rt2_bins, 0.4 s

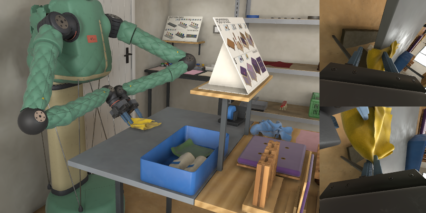R 437 -96 819, 71 0 -71, 71 0 71, 7. L 424 7 794, 70 -12 -70, 71 -1 71, 57. Base. Camera 1311 -1423 1385, -44 85 -28, 88 47 2

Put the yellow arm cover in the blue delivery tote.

0 128 128 128 128 128 128 245 130 128 129 128 128 128 123 128 128 128
